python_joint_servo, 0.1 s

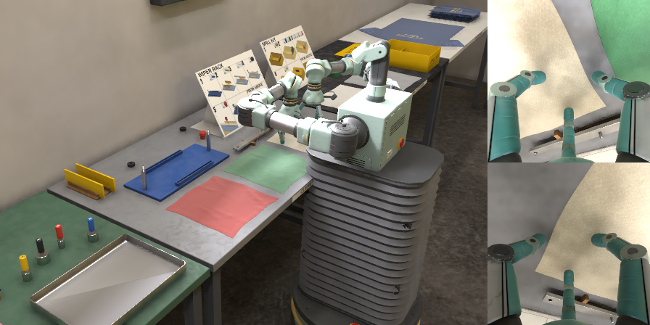R joints 94 58 -87 124 -123 116 117, 401 -273 848, -1 0 -100, 0 100 0, 76, tips 0 -46 146, 40 23 146, -40 23 146. L joints 92 5 -84 102 -126 118 148, 402 -63 848, 0 0 -100, 0 100 0, 76, tips 0 46 146, 40 -23 146, -40 -23 146. Torso joints 217. Base. Camera -587 1720 1822, 50 -73 -48, -83 -56 0
right.servo_j([1.649, 1.018, -1.515, 2.158, -2.140, 2.024, 2.045])
right.gripper.move(0.076)
right.move_thumb(0.000, -0.046, 0.146)
right.move_index(0.040, 0.023, 0.146)
right.move_middle(-0.040, 0.023, 0.146)
left.servo_j([1.607, 0.079, -1.470, 1.784, -2.206, 2.051, 2.586])
left.gripper.move(0.076)
left.move_thumb(0.000, 0.046, 0.146)
left.move_index(0.040, -0.023, 0.146)
left.move_middle(-0.040, -0.023, 0.146)
torso.move(0.217)
base.move(0.000, 0.000, 0.000)

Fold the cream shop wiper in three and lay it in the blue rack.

right.servo_j([1.611, 1.021, -1.521, 2.164, -2.161, 1.991, 2.062])
left.servo_j([1.575, 0.084, -1.483, 1.791, -2.227, 2.029, 2.598])
left.move_thumb(0.000, 0.046, 0.147)
